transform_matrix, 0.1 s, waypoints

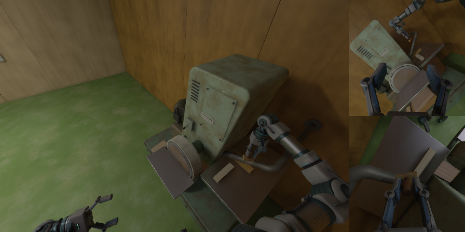R 317 -572 272, -15 12 -98, 63 78 0, 24. L 290 137 314, 0 -100 1, -71 0 -70, 80. Base. Head -20 41. Camera 69 -30 922, 70 -26 -66, -34 -94 0
right matrix: -0.765 0.627 -0.147 0.317 0.616 0.779 0.118 -0.572 0.189 0.000 -0.982 0.272; gripper: 0.024
left matrix: -0.701 -0.713 -0.004 0.290 0.011 -0.005 -1.000 0.137 0.713 -0.701 0.011 0.314; gripper: 0.080
base: 0.000 0.000 0.000
head: -0.349 0.722

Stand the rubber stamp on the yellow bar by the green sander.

right matrix: -0.653 0.747 -0.123 0.337 0.736 0.665 0.131 -0.616 0.179 -0.005 -0.984 0.277; gripper: 0.015
left matrix: -0.696 -0.718 -0.008 0.290 0.005 0.006 -1.000 0.138 0.718 -0.696 0.000 0.314
base: 0.000 0.000 0.001
